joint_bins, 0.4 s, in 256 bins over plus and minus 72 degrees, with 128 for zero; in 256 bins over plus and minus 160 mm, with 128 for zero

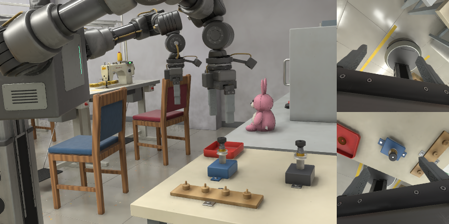R joints 115 17 -117 91 -71 23 146, 566 -166 166, 0 0 -100, 27 -96 0, 110. L joints 109 40 -100 124 -84 13 173, 445 259 155, 0 0 -100, 0 -100 0, 110. Torso joints 676. Camera 468 -1157 351, -4 98 -17, 100 3 -5

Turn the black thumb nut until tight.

136 127 127 126 126 137 126 255 128 128 128 128 128 128 128 255 129
